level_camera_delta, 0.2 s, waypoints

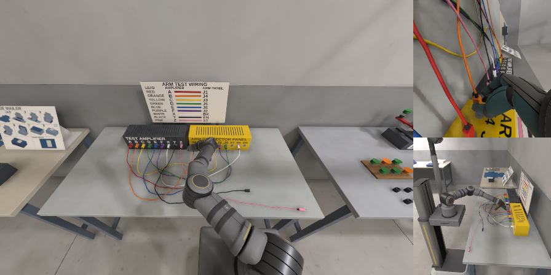R -84 705 612, 0 79 61, -100 0 -1, 3, tips 13 28 104, 13 50 105, 6 38 53. Base. Camera 759, 0 70 71, 100 0 0

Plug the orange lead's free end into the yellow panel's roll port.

R500500501500500500497t501510497i502489497m500500500 B500500500
